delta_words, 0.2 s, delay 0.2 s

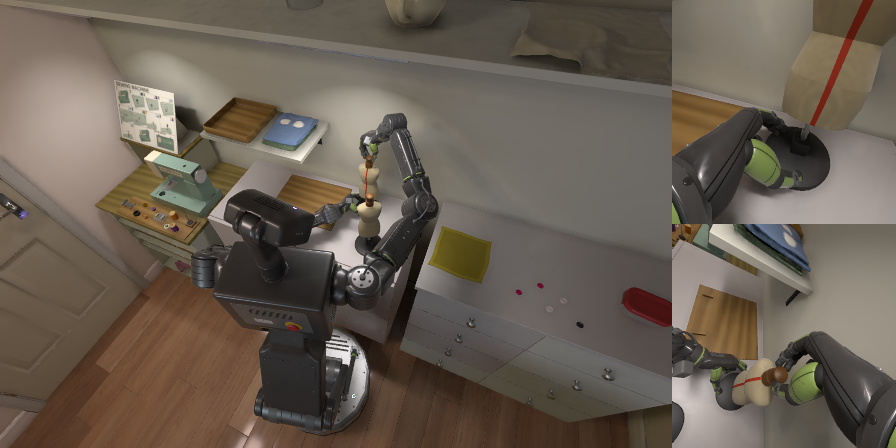R 71 828 950, 0 100 -1, -61 1 79, 22, tips 15 27 125, 24 64 126, 6 65 126, -10 40 66, -21 39 59. L 42 1120 942, 73 67 13, 9 9 -99, 65, tips 16 -7 125, 24 -87 125, 6 -88 125, -10 -40 66, -21 -39 60. Base. Camera 1147, -6 80 60, 100 7 0

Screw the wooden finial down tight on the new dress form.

R down 1 near 1 cw 45 close 17t502520494i499490497m500492496r500500495l502500495 L left 3 down 11 tipleft 1 close 15t493497499i500500500m498506500r500500500l500500500 B500500500
